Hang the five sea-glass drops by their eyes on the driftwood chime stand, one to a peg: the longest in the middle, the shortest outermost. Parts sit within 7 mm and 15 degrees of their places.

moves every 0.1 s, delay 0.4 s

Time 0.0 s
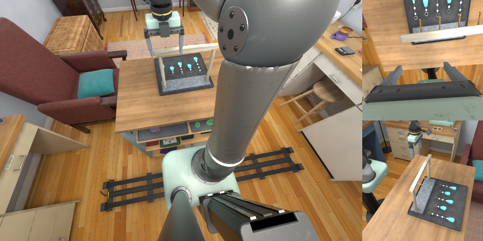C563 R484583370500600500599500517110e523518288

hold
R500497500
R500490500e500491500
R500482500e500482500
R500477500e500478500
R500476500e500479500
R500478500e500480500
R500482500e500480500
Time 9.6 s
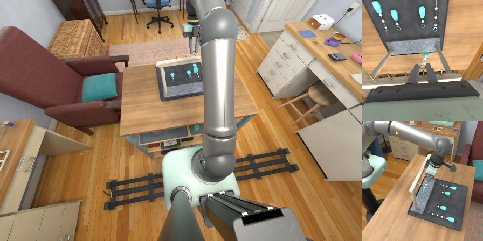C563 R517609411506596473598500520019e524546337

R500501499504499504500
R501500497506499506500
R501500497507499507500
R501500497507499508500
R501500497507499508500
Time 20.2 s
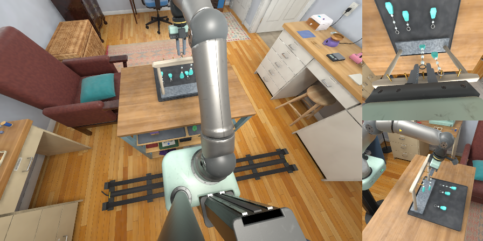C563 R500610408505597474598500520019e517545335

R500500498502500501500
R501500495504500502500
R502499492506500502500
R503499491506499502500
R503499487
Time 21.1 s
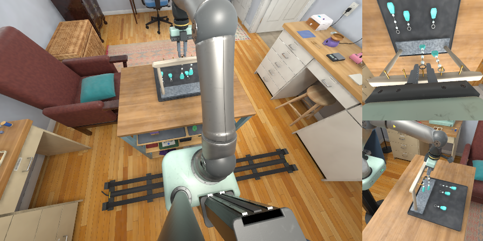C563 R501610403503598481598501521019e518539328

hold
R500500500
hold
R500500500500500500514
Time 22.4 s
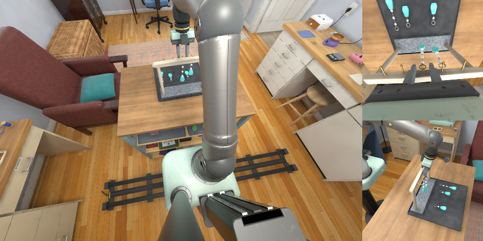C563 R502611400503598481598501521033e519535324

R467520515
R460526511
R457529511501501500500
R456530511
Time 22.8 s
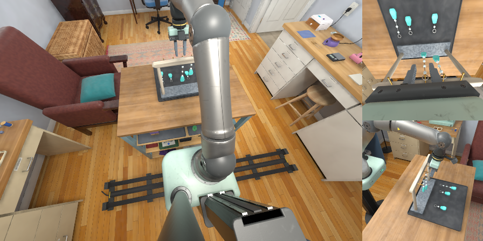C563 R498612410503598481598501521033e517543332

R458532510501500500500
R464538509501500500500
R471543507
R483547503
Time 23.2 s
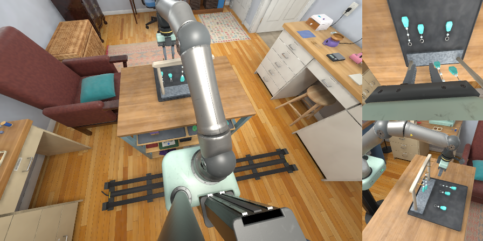C563 R480624415503598481598501520033e508554340

R493550499
R500548493
R503542487
R503530487
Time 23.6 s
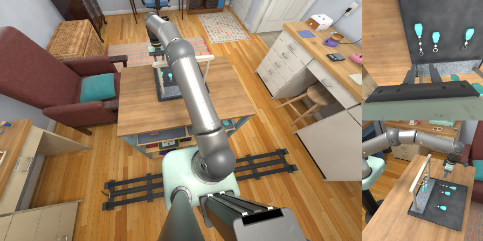C563 R465641418504598482598500520033e499569346

R502519491
R501509496
hold
hold
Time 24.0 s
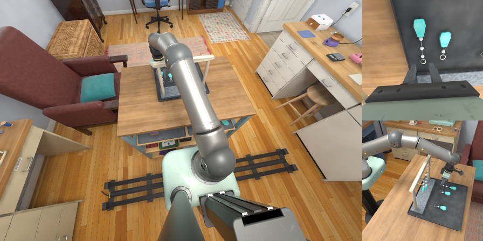C563 R465661415503598482598500520033e498572348

R500500500
hold
hold
R501505499500500500497
R501509498
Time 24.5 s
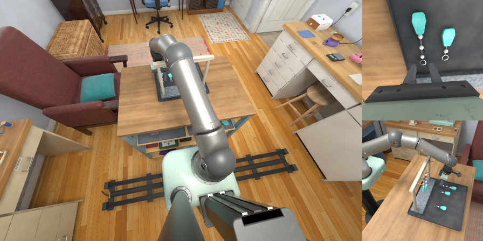C563 R466664413503598482598500520033e498572347

R501512498500500500497
R501512499
R501510499
R500507500
hold
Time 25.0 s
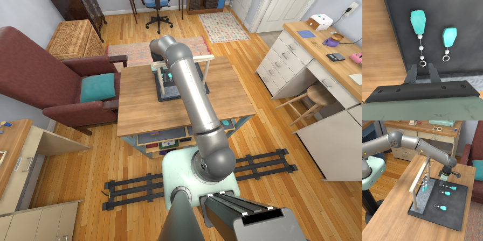C563 R466667413503598482598500520027e498572347

R500501500
R500500500500500500497
hold
hold
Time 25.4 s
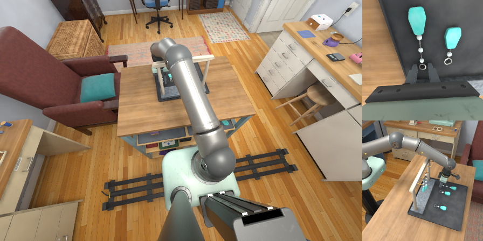C563 R466671412503598482598500520027e497574348

R500500500500500500497
hold
R500500500500500500497
hold
R500500500500500500497
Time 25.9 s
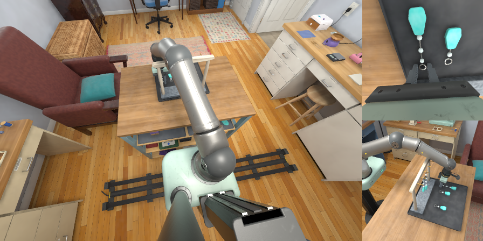C563 R466671412503598482598500520024e497574348

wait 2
R500499500
R500493500
R500485502
R499474507
R498464513
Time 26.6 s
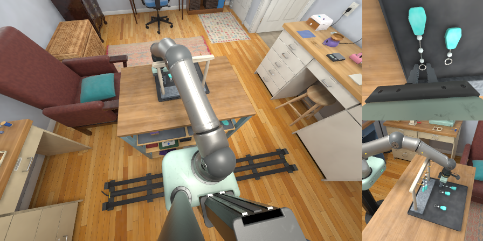C563 R466671412503598482598500520019e497574348

R497457514
R497455512
R498453507501500500500
R500450503503500500500
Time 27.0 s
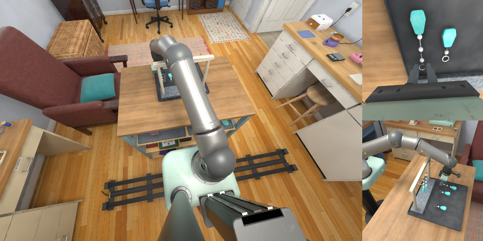C563 R466664414503598482598500520020e498572347

R500448501507500501500
R500450500511500502500
R505455498510500502500
R512460495506500501500
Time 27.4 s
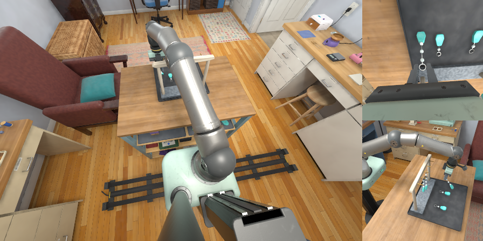C563 R465645419503598483598500520020e498571347

R525471491500500500500
R537479485494500499500
R541484482490500498500
R538487482489500498500
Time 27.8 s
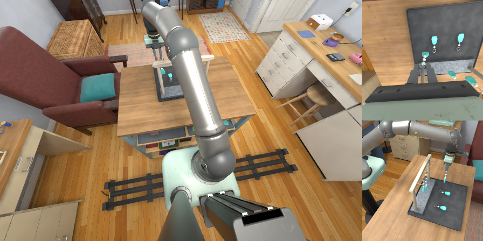C563 R465623419501600496598500520019e501555339

R526492482489500498500
R514496484490500497500
R506499487491500498500
R502500491494500499500
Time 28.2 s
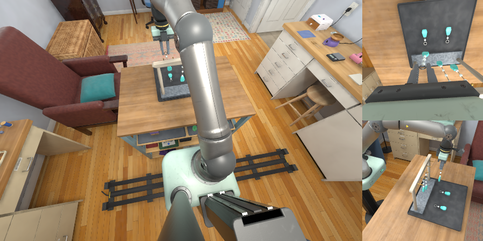C563 R479612413502599490598500520019e508546334

R501500495497500499500
hold
hold
hold
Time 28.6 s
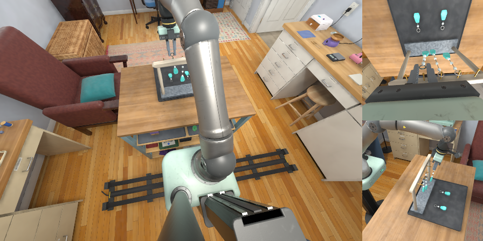C563 R488610406505597476598500520019e512546334

hold
R500500499501500502500
R501500498503500503500
R501500497506500505500
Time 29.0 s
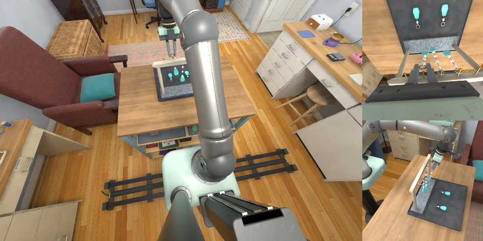C563 R488610405506596473598500520019e511546334

R500500497507499506500
R501499497507499507500
R501499497507500507500
R501500495506500506500
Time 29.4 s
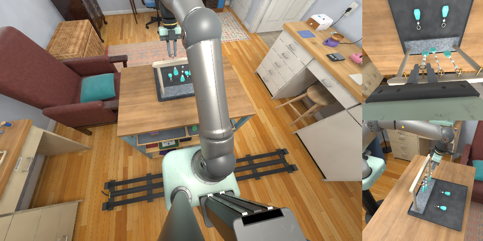C563 R488610404503597476598502520019e512544333

R501500493504500504500
R502500490502500502500
R503500487
R502502489
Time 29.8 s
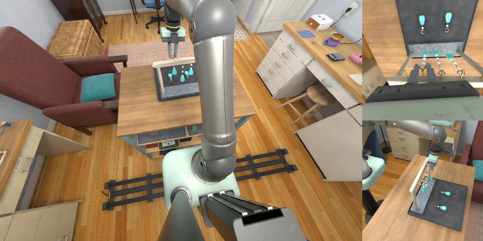C563 R488610403493599487597510521019e517537325

R501504494
R500503498
hold
hold
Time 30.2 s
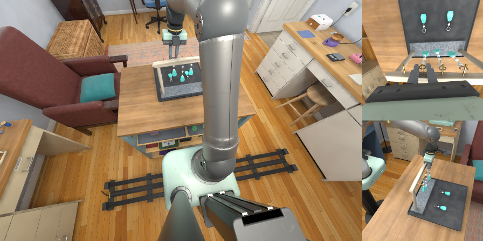C563 R489610398490599490597512522019e519532320

R500500500500500500514
hold
hold
hold
R500500501
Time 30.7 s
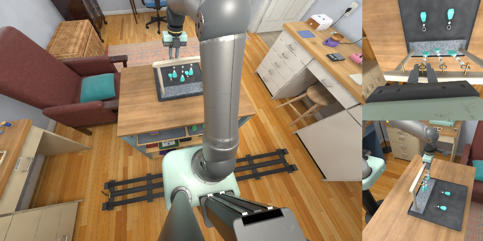C563 R489611397490599489597512522019e519531319

R498500507
R497500515
R495502523
R493505529499500499500
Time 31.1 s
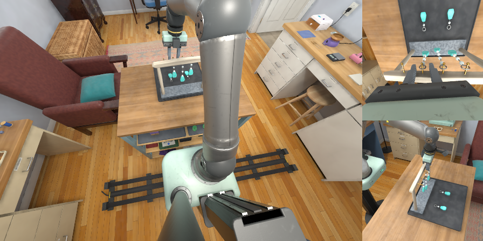C563 R489611397490599489597512522033e519531318

R491517529498500496500
R490531526497501494500
R489539523496501494500
R490543523496501493500
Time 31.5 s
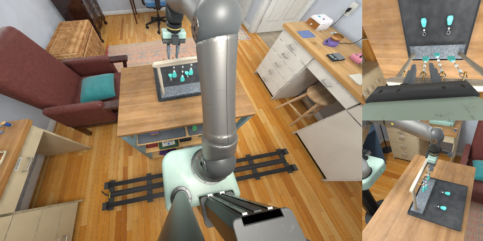C563 R487611405490599489597512522033e518535324

R491546519497501494500
R493548514498500496500
R497549508499500498500
R499550502
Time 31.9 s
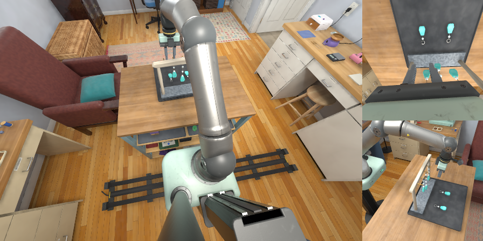C563 R483623415497599484598506521033e511551338

R500547497
R501542495
R501531495
R501520496
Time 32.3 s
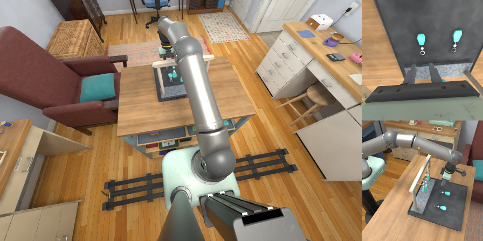C563 R481647421504598480598500520033e506568348

R500509498
hold
hold
hold
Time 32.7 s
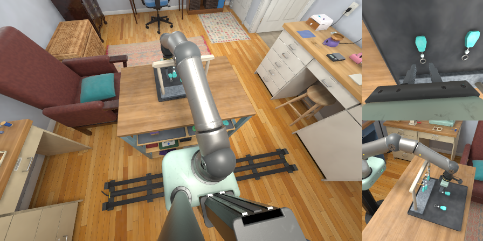C563 R481663419504598480598500520033e505573350

hold
R501504499500500500497
R501509498
R501512499500500500497
R501512499
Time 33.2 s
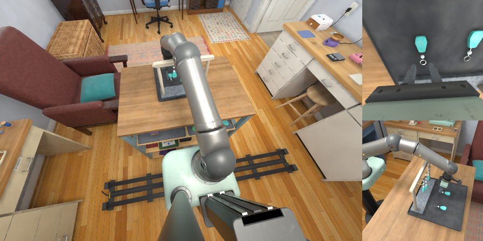C563 R481664419504598481598500520033e505573350

R501510499
R500507500
R500504500
hold
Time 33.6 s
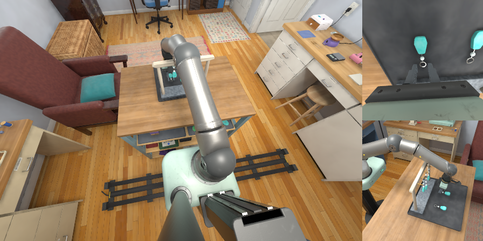C563 R481668418504598481598500520027e505574351

R500500500500500500497
hold
R500500500500500500497
hold
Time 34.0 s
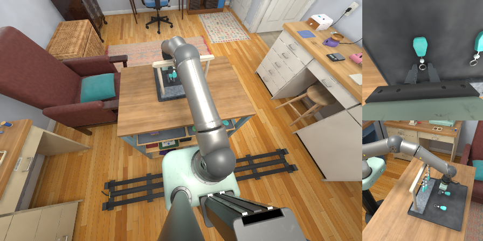C563 R481671418504598481598500520027e505575351

R500500500500500500497
hold
hold
R500499500
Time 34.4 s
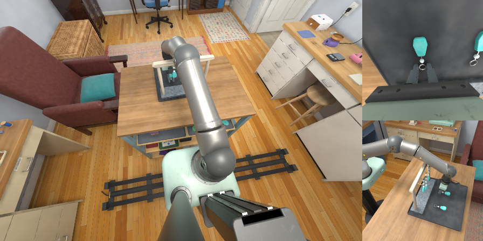C563 R481671418504598481598500520021e505575351

R500492501
R500483502
R499471504
R499460506
R499453506
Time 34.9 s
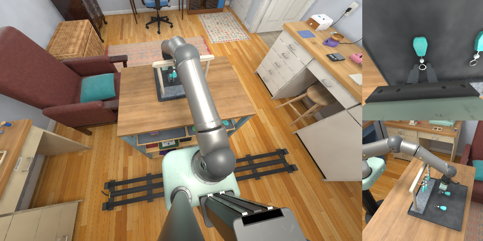C563 R481670418504598481598500520020e505575351

R499451505
R499451503502500500500
R500454501506500501500
R500459499511500502500
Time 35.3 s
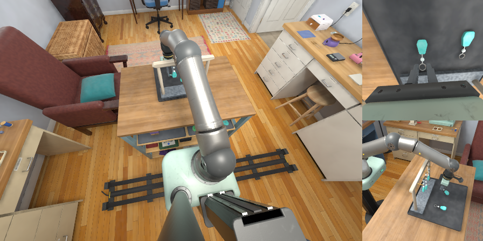C563 R481656420504598481598500520020e505571350

R500464500514500503500
R500466500516500503497
R500468500515500503500
R497471494509500502500
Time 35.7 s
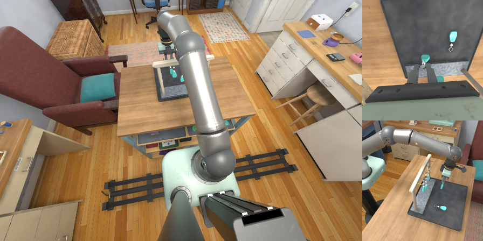C563 R481635421502599487598500520019e506563346

R494476489501500500500
R490482483493500498500
R488486478486500497500
R488488476483500497500
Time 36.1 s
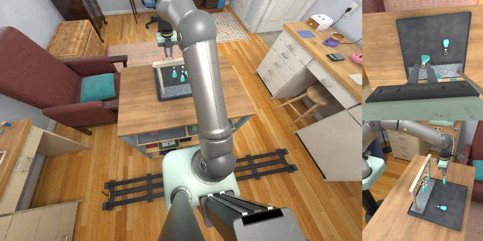C563 R481620421498600509598500520019e510545333

R490489476483500497500
R495492478486500497500
R499497482489500497500
R501499486491500498500
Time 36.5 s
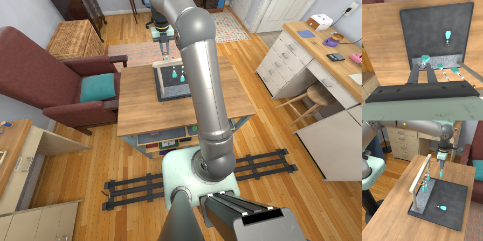C563 R476613413501600496598500520019e508543330

R501500490493500499500
R501500495
hold
hold
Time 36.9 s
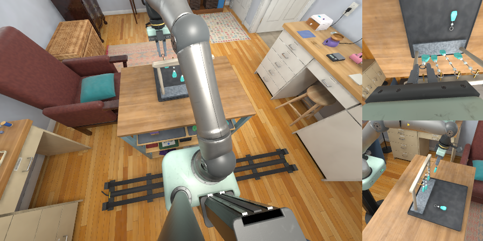C563 R474610405505598479598499520019e506547333

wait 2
R501500499501499502500
R501500498503498504500
R501500497504497507500
R500500497505497508500
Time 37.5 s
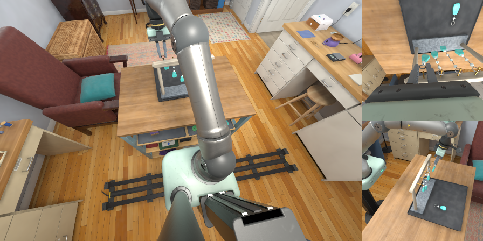C563 R475610402506596473598500520019e505548334

R501500497506497508500
R501499496506497508500
R500499496505497508500
R500500496504497507500
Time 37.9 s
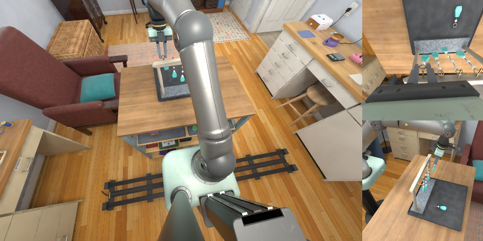C563 R475610401501597477597505523019e508544331

R502500491
R503500486
R502502488
R502504493
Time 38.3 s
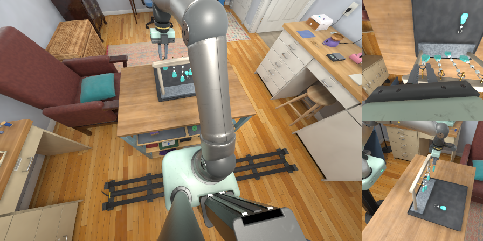C563 R475610400489598485595515528019e513537325

R501503497
hold
hold
hold
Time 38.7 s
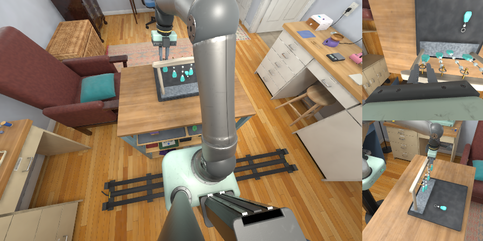C563 R476610395486598486594517530019e516533321

R500501500500500500514
hold
hold
hold
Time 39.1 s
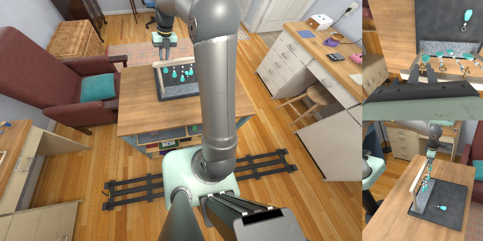C563 R476611394487598486594517530019e516533320

R499500504
R498500510
R497500518
R497500526
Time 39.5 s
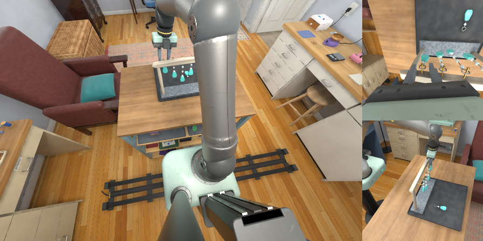C563 R476611394486598486594517530033e516533320

R505504528500500499500
R517512524499501497500
R528517521498502496500
R536521522498503495500
